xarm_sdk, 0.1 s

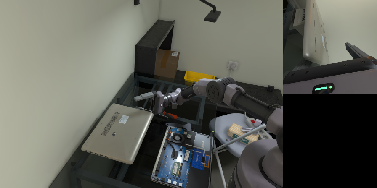R 636 -233 99, 71 71 0, 0 0 100, 110. Camera 377 640 818, 22 -79 -57, -95 -30 6
arm.set_servo_cartesian([636.1, -233.0, 98.6, 90.0, 0.2, 135.1])
arm.set_gripper_position(850)

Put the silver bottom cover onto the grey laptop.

arm.set_servo_cartesian([635.8, -233.2, 98.4, 90.0, 0.2, 135.0])
arm.set_gripper_position(541)
